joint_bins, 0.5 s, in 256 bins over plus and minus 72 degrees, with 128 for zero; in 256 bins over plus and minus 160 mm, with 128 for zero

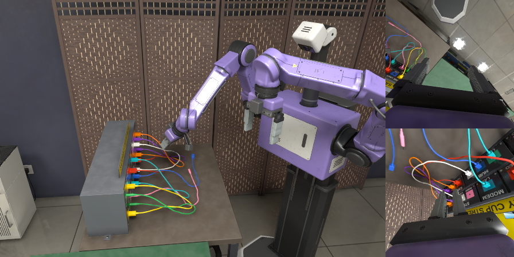R joints 156 -3 0 112 -36 -56 130, 497 -360 185, 15 -60 -79, 97 23 1, 19. L joints 151 23 65 88 5 -120 97, 417 76 409, 0 0 -100, 0 100 0, 94. Torso joints 750. Camera 1051 575 821, -53 -71 -46, -81 59 1

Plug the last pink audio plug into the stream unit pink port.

125 117 125 128 170 102 162 50 128 128 128 128 128 128 128 255 128
